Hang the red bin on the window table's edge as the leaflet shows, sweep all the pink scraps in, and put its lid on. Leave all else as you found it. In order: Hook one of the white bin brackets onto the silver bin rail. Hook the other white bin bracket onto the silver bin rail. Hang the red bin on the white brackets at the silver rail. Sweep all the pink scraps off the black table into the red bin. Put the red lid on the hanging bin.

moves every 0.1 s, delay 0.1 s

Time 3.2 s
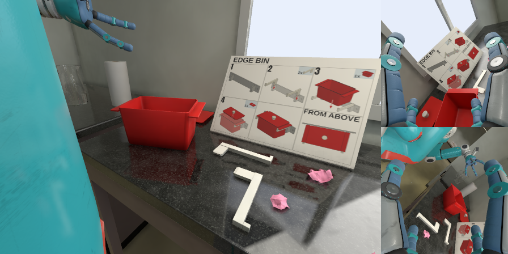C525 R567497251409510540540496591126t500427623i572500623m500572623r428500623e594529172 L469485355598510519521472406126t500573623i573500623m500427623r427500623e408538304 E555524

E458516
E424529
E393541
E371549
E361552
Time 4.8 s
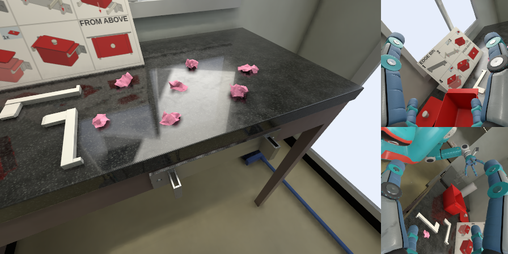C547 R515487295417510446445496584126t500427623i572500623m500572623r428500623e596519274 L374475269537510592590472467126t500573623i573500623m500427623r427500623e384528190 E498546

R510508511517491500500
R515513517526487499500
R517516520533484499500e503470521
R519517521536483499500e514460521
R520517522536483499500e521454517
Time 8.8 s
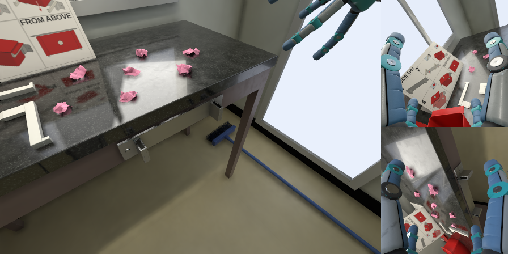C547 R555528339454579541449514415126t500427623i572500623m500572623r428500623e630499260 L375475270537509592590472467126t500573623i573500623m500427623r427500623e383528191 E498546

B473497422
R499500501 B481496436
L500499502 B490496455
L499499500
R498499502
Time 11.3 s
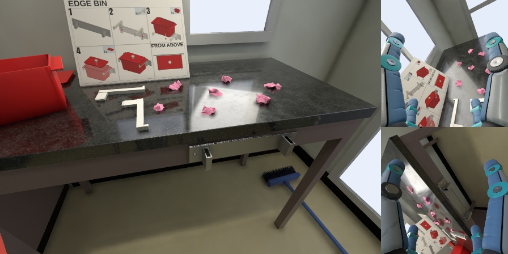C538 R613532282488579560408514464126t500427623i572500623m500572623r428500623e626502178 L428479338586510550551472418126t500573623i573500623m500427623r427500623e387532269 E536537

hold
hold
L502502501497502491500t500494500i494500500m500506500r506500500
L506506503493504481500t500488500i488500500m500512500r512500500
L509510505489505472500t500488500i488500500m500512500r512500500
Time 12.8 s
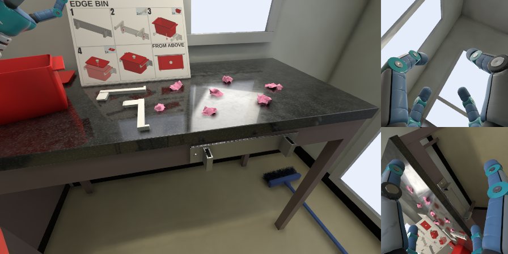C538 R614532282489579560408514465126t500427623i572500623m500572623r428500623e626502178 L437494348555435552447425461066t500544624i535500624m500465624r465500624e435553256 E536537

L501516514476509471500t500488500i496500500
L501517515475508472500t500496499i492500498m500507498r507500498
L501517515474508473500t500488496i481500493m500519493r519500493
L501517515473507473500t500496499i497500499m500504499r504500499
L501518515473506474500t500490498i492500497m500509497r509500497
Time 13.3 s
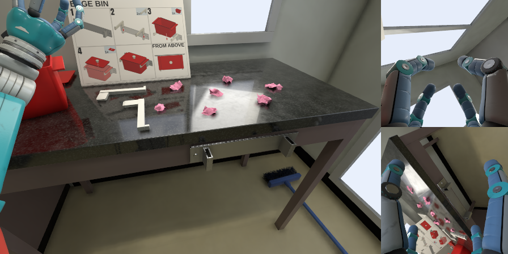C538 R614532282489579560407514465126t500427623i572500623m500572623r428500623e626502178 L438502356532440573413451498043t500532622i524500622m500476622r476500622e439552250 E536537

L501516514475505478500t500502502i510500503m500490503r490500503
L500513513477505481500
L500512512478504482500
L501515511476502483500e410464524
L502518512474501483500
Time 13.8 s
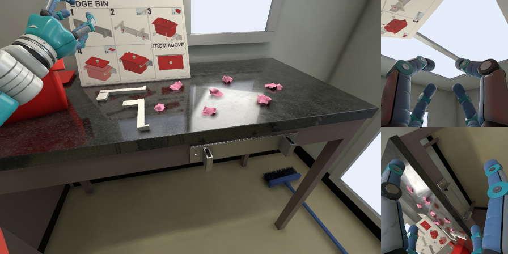C538 R614532282488579560408514465126t500427623i572500623m500572623r428500623e626502178 L439512364521468592402494520044t500529623i528500623m500472623r472500623e408546248 E536537

L502519514471500483500
L503520516467499483500
L504522516465498484500
L504522515464496484500
L504521515464494486500
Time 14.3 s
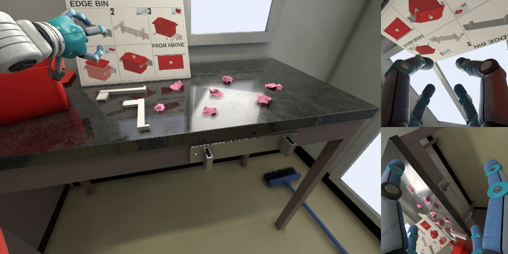C538 R614532282489579560408514465126t500427623i572500623m500572623r428500623e626502178 L440526372516522596407537507046t500530623i529500623m500471623r471500623e381525273 E536537

L504520515464492488500
L505520514463489490500
L505519513463488492500
L506517513464487494500
L505516514464485496500
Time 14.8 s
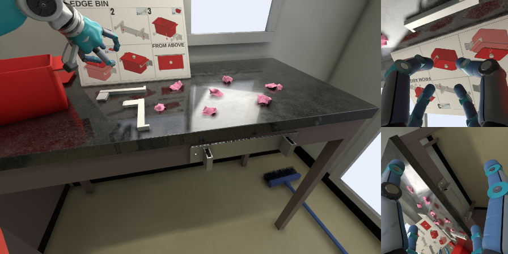C538 R614532282489579560407514465126t500427623i572500623m500572623r428500623e626502178 L442538379509576565419544461046t500530623i529500623m500471623r471500623e389516299 E536537

L505514513464484498500
L505512513465483499500
L504509512469485500500
L503507510474488500500
L502505505484492500500
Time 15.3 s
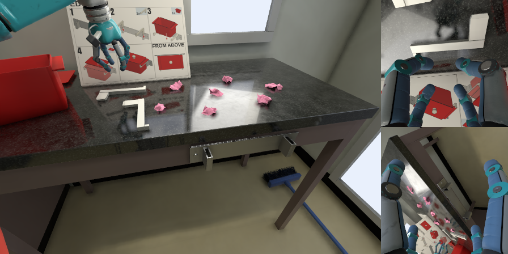C538 R614532282489579560407514465126t500427623i572500623m500572623r428500623e626502178 L444546385500600510437508422046t500530623i529500623m500471623r471500623e411509321 E536537

L500502501494497500500
hold
hold
hold
hold
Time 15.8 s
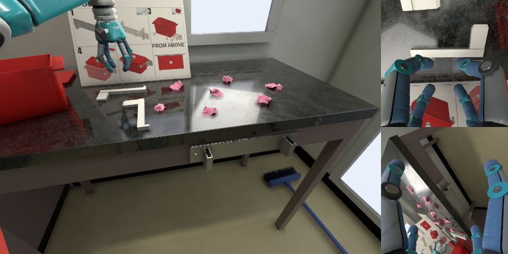C538 R614532282489579560407514465126t500427623i572500623m500572623r428500623e626502178 L445547386500600500441500419046t500530623i529500623m500471623r471500623e413508323 E536537

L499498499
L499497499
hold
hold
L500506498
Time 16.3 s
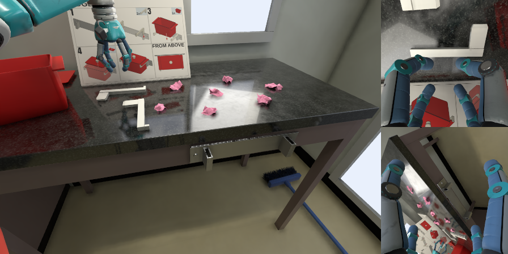C538 R614532282489579560408514465126t500427623i572500623m500572623r428500623e626502178 L445547386500600500441500419046t500530623i529500623m500471623r471500623e413508323 E536537

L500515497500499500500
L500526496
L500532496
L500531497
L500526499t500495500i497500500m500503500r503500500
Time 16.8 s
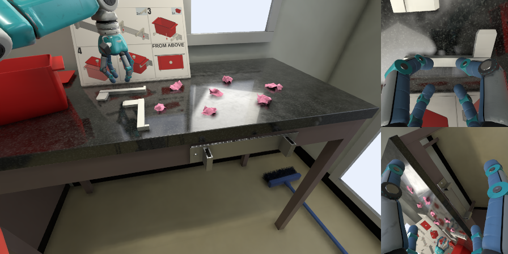C538 R614532282489579560408514465126t500427623i572500623m500572623r428500623e626502178 L445559384500600500442500419046t500530623i529500623m500471623r471500623e414513320 E536537

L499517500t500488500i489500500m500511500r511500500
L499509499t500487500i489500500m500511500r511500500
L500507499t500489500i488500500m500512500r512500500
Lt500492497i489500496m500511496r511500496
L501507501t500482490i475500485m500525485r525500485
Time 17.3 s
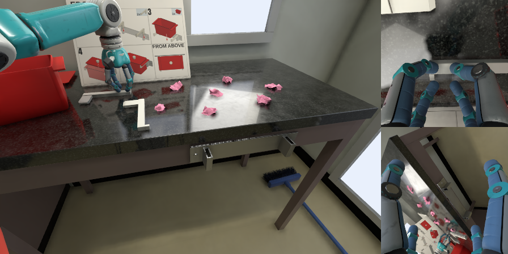C538 R614532282489579561408514465126t500427623i572500623m500572623r428500623e626502179 L445564385500600500442500419021t500517623i517500623m500482623r482500623e414514320 E536537

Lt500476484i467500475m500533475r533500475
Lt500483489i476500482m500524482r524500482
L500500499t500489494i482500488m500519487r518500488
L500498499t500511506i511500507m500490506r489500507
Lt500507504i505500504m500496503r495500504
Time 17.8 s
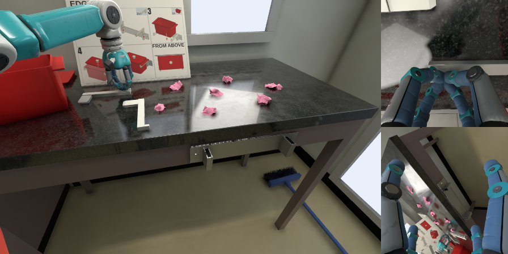C538 R614532282489579560407514465126t500427623i572500623m500572623r428500623e626502178 L445565385500600500442500419000t500506617i505500617m500494617r495500617e414515319 E536537

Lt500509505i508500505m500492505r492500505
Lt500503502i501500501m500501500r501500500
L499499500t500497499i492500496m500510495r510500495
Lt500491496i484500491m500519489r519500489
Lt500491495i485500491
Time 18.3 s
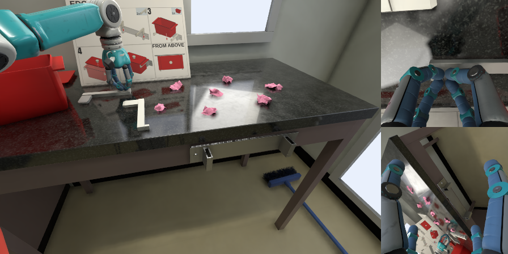C538 R614532282489579560408514465126t500427623i572500623m500572623r428500623e626502178 L445565385500600500442500419004t500509620i507500619m500492620r493500620e414514319 E536537

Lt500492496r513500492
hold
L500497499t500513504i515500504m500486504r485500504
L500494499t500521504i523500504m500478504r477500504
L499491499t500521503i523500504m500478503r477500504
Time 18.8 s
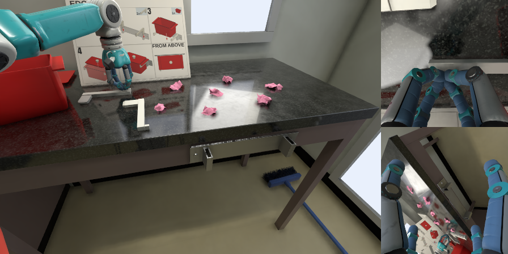C538 R614532282489579560408514465126t500427623i572500623m500572623r428500623e626502178 L445564384500600500442500419010t500513621i510500620m500489621r490500620e414514319 E536537

L496490498t500514501
L492491496t500505500
L488495495
L486498494
L486498494500499500500
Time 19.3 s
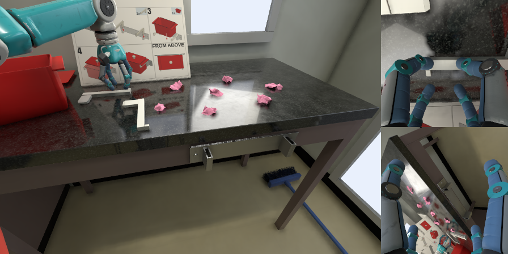C538 R614532282489579560408514465126t500427623i572500623m500572623r428500623e626502178 L441561383500600500442500419047t500530623i530500623m500470623r470500623e410514318 E536537

L485498494
L486498494
L487500494
L490503496
L494507498
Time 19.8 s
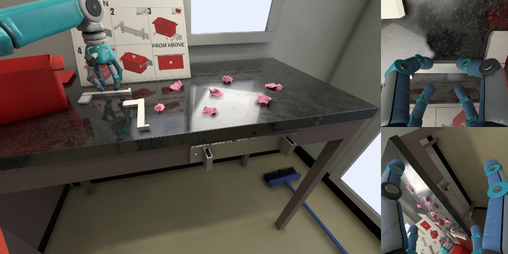C538 R614532282489579560408514465126t500427623i572500623m500572623r428500623e626502178 L434561380500600500443500418047t500530623i530500623m500470623r470500624e404514314 E536537

L497511498
L499512498t500495500i494500500m500505500r507500500
L500509499t500488500i488500500m500511500r513500500
L500505500t500488500i488500500m500511500r513500500
Lt500490500m500511500r507500499
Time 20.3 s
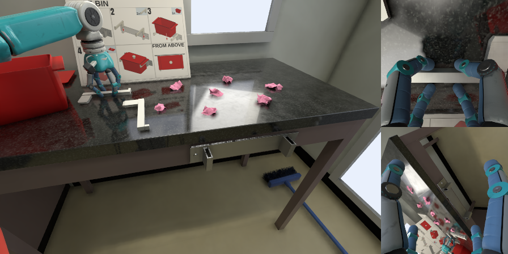C538 R614532282489579560408514465126t500427623i572500623m500572623r428500623e626502178 L433566380500600500442500418038t500525623i525500623m500474623r475500624e405516313 E536537

Lt500499500i494500500m500505500r502500499
Lt500493496i488500495m500511495r514500494
Lt500483490i475500485m500524485r528500484
Lt500474483i465500473m500534474r537500473
L499499500t500474483i465500472m500535474r537500472
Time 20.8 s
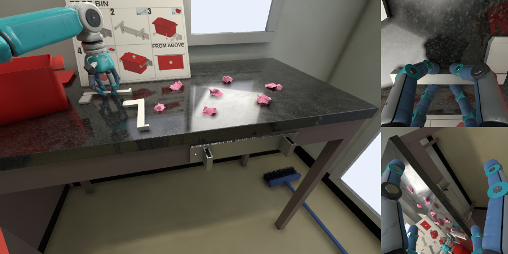C538 R614532282489579560407514465126t500427623i572500623m500572623r428500623e626502178 L433567380500600500442500418024t500518623i518500623m500481623r481500623e405516313 E536537

L499493500i465500472m500535473
L499485499
L500473499r537500472
L500468499
L500473500i464500472
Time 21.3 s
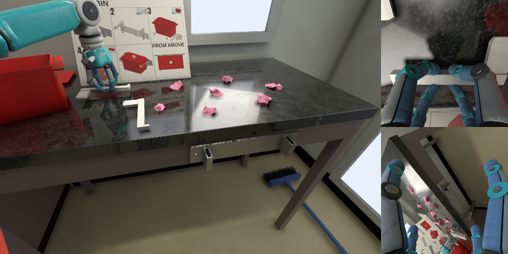C538 R614532282489579560408514465126t500427623i572500623m500572623r428500623e626502178 L433559380500600500443500418022t500517622i518500623m500482622r482500623e403513315 E536537

L499483500
L499492499
L500496499
hold
hold
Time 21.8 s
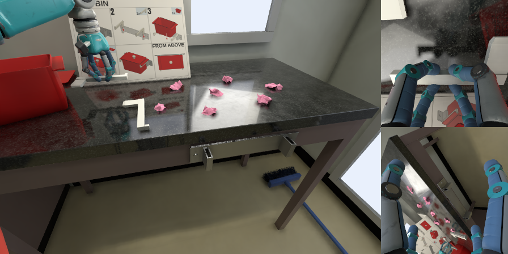C538 R614532282489579560408514465126t500427623i572500623m500572623r428500623e626502178 L433553380500600500443500418022t500517622i517500623m500482622r482500623e403511315 E536537

L507497498502504498500
L516494495503509496500
L531491491505516493500
L544488487507522489500
L552487484509524487500
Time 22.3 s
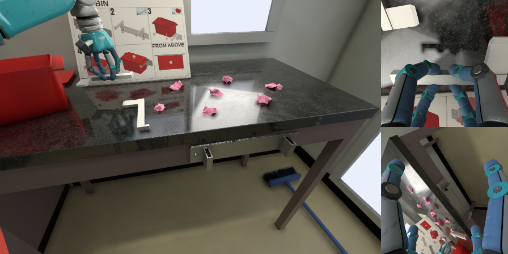C538 R614532282489579560408514465126t500427623i572500623m500572623r428500623e626502178 L443551377509599505429510430022t500517622i517500623m500482622r482500623e403514314 E536537

L554486482511524486500
L555487479514521486500
L555488477517518486500
L554488475521515488500
L553488474525512489500e507525480
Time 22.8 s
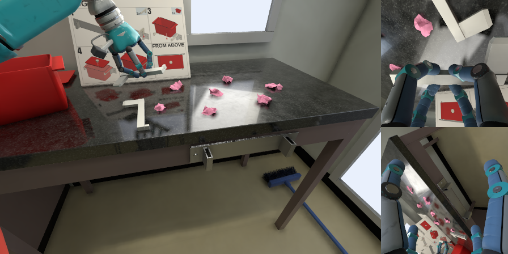C538 R614532282489579560408514465126t500427623i572500623m500572623r428500623e626502178 L471545368535592518415539465022t500517622i517500623m500482622r482500623e405520310 E536537

L553489472528510490500e510527477
L552491470530509491500e512527476
L552492469531508493500e516527475
L552493469531507494500e521527474
L552495469529508494500e524525474
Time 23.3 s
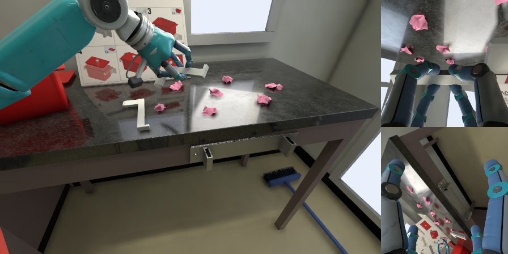C538 R614532282489579560408514465126t500427623i572500623m500572623r428500623e626502178 L503540352557562554422561513022t500517622i517500623m500482622r482500623e414537295 E536537

L552498469527509495500
L552501471523510495500
L552504472519512495500
L552507473514514494500
L552509473509515492500
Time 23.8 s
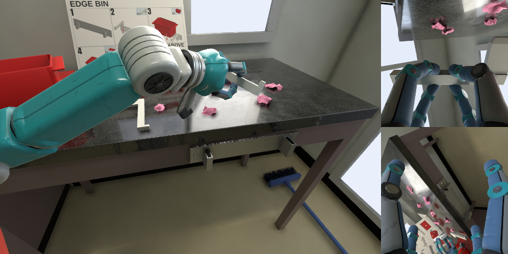C538 R614532282489579560407514465126t500427623i572500623m500572623r428500623e626502178 L532540336574529561435554553022t500517622i517500623m500482622r482500623e428546286 E536537

L552512475505516491500
L552515475502517490500
L552517476498518488500
L551519478496518486500
L546521481495516486500
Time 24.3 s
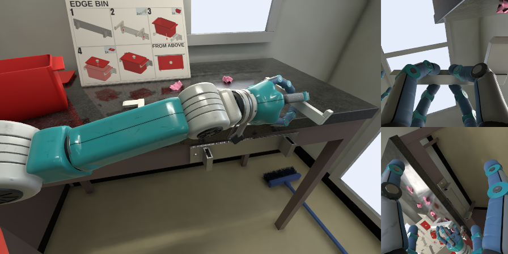C538 R614532282489579560407514465126t500427623i572500623m500572623r428500623e626502178 L561548322593510536466562571022t500517622i517500623m500482622r482500623e444546286 E536537

L539523485495514488500
L525526494496510492500
L512529502498505496500
L503525505
L499518505
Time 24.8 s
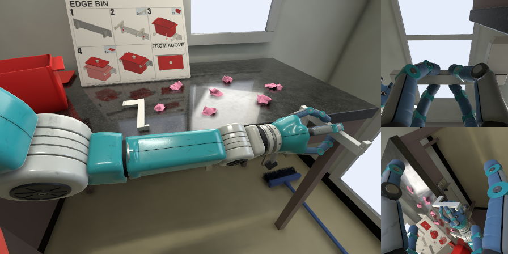C538 R614532282489579560407514465126t500427623i572500623m500572623r428500623e626502178 L576562317598496519489570571022t500517622i517500623m500482622r482500623e458544285 E536537

L498509503500500500500t500476485i464500471m499535472r536500473
L499502501
hold
hold
hold
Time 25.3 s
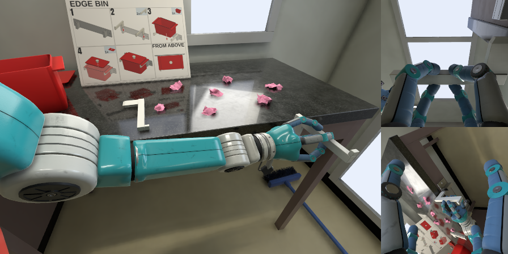C538 R614532282489579560407514465126t500427623i572500623m500572623r428500623e626502178 L576566319598496518489570571022t500517622i517500623m500482622r482500623e459544285 E536537

L500500500
L500501500
L500502501500500501500
L499503501
L499504501
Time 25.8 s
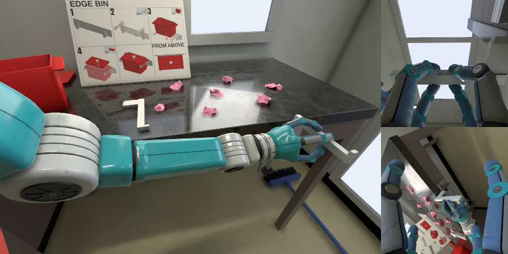C538 R614532282489579560407514465126t500427623i572500623m500572623r428500623e626502178 L576567319598497518489570571022t500517622i517500623m500482622r482500623e460544285 E536537

L499504500
L499503500499500500500
L499504500
L500504500
L500503500
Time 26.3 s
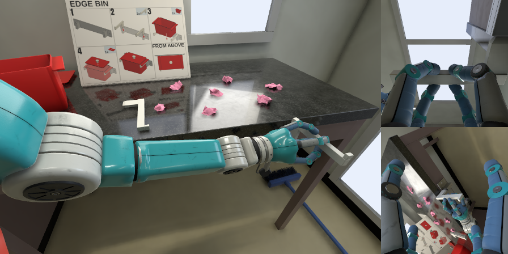C538 R614532282489579560408514465126t500427623i572500623m500572623r428500623e626502178 L576570320598498519488571570022t500517622i517500623m500482622r482500623e461544285 E536537

L500503500
L500504499
L499504499
L499503500500500501500
hold
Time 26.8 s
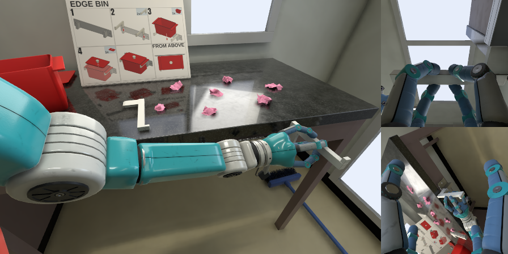C538 R614532282489579560407514465126t500427623i572500623m500572623r428500623e626502178 L576573319598498519488571570022t500517622i517500623m500482622r482500623e462543284 E536537

hold
hold
L500502500
L500507500
L499511500m499536471
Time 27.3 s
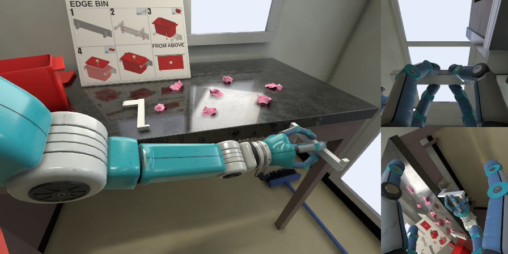C538 R614532282489579560408514465126t500427623i572500623m500572623r428500623e626502178 L576574319598498518488571570022t500517622i517500623m500482622r482500623e464543284 E536537

L499513500499500499500
L500514500
L500512500
L500508500
L499505500
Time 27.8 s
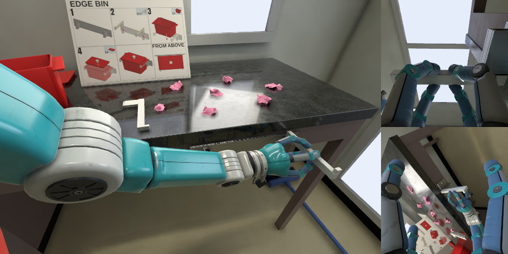C538 R614532282489579560407514465126t500427623i572500623m500572623r428500623e626502178 L576581319598498518489571569022t500517622i517500623m500482622r482500623e470541284 E536537

hold
hold
E501499
E508494
E516488
E518487
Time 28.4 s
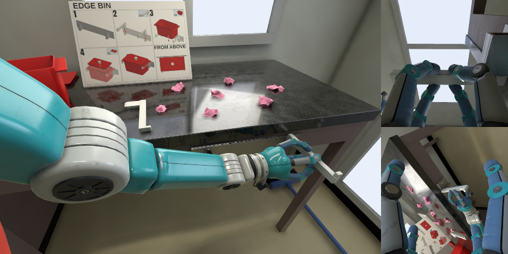C537 R615532279490579561407514467126t500427623i572500623m500572623r428500623e625503175 L578582317599498516491571570022t500517622i517500623m500482622r482500623e472541284 E538536

hold
hold
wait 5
Lt500488494i479500488m499521488r521500489
L500499500t500501500i499500500m500501500r501500500
Lt500501500i501500500m500499500r499500500
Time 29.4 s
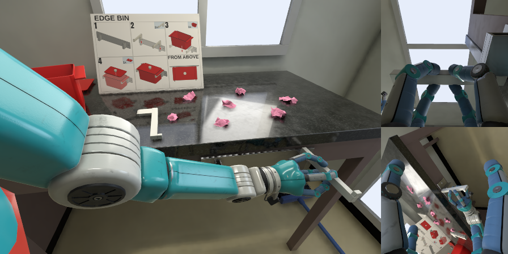C535 R617533274493579561405514471126t500427623i572500623m500572623r428500623e623504170 L582583314599498511494571570023t500517622i518500623m500481622r481500623e475542285 E540534

R499500500 L498499500t500502500i503500500m500498500r498500500
R493503503499502501500 L491500499t500503499i503500499m500497499r497500499
R486509507497505503500 L483498498501500501500t500508500i509500500m500492500r492500500
R475517512494508506500 L478487496t500511501i511500500m500490500r490500500
R468523515492511507500 L478473495t500507501i508500500m500493500r492500500
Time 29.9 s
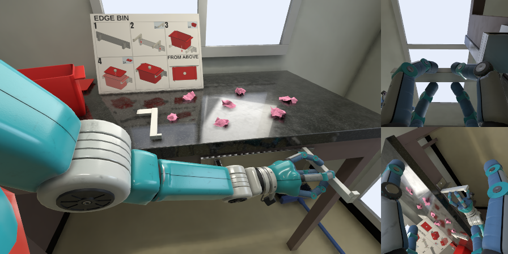C535 R613536276493580559404510476126t500427623i572500623m500572623r428500623e621507174 L578583313599499512493570571036t500524622i524500623m500475623r475500623e464546285 E540534

R472519513493510506500 L482457494501499500500i503500500m500497500r497500500
R481512509496506504500 L485447494501498502500
R491506504498503502500 L477453499503493509500
L465466507506488516500
R499499499 L453479513507484523500
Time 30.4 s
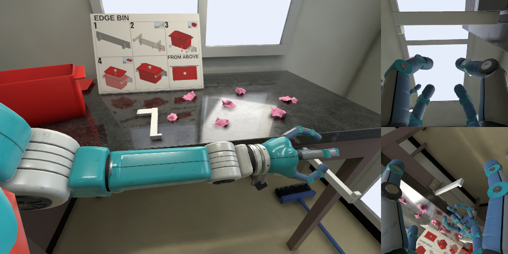C535 R603544281493585552401500487126t500427623i572500623m500572623r428500623e618511182 L566562313598508519480567572046t500529623i529500623m500470623r470500623e441548289 E540534

L446488518506482527500
L443491520503483529500e470490514
L442491522500486528500e476486520
L442489523495490527500
L442487524491494527500
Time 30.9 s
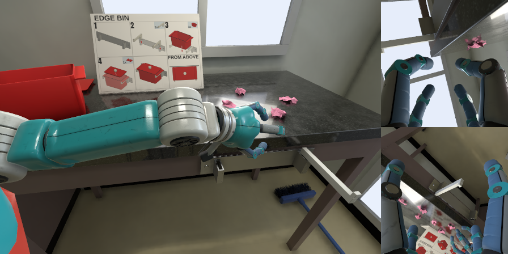C535 R603544281493585552401500487126t500427623i572500623m500572623r428500623e618511182 L536557324573551545434540563046t500529623i529500623m500470623r470500623e424541300 E540534

L443487524487498527500
L443486525485502526500
L443485526483505526500
L444485526482507526500e481453530
L444487527482507526500e484459522
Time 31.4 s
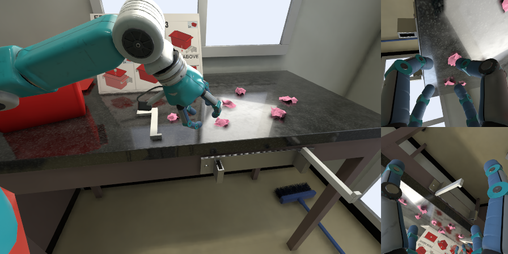C535 R603544281493585552401500487126t500427623i572500623m500572623r428500623e618511182 L507552336543585530420520557046t500529623i529500623m500470623r470500623e414522317 E540534

L446490527483505525500
L451495525486502522500
L459500521489500518500
L475502512494500511500
L491500504
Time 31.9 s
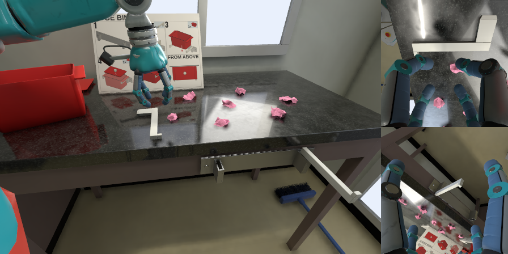C535 R603544281493585552401500487126t500427623i572500623m500572623r428500623e618511182 L478549349502600500420501560046t500529623i529500623m500470623r470500623e409504326 E540534

hold
hold
hold
hold
L501499499
hold
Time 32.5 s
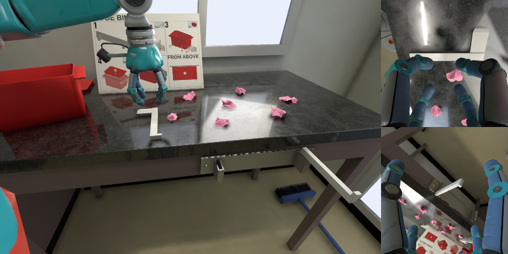C535 R603544281493585552401500487126t500427623i572500623m500572623r428500623e618511182 L477550349500600500420500560046t500529623i529500623m500470623r470500623e409504326 E540534

hold
L500499500
hold
L500500500
L500507499
L500515499
L499524499
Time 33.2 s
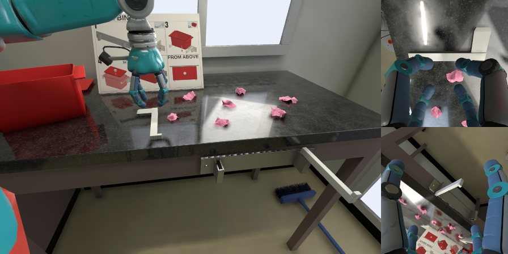C535 R603544281493585552401500487126t500427623i572500623m500572623r428500623e618511182 L477553349500600500420500560046t500529623i529500623m500470623r470500623e409506325 E540534

L499530499
L500528499
L500523500t500496500i496500500m500504500r504500500
L500515500t500489500i488500500m500511500r512500500
L499509499t500489500m500511500r512500500
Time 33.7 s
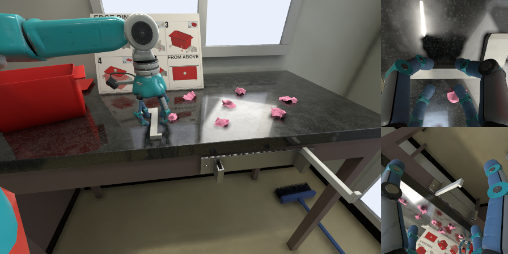C535 R603544281493585552401500487126t500427623i572500623m500572623r428500623e618511182 L477567349500600500420500560038t500525623i526500623m500473623r474500623e410511323 E540534

Lt500490500i489500500m500512500r511500500
Lt500494497i491500496m500509496r510500496
L500500500t500485491i477500487m500523487r524500486
Lt500476484i467500475m500533475r535500474
Lt500476484i467500475m500533475r534500474
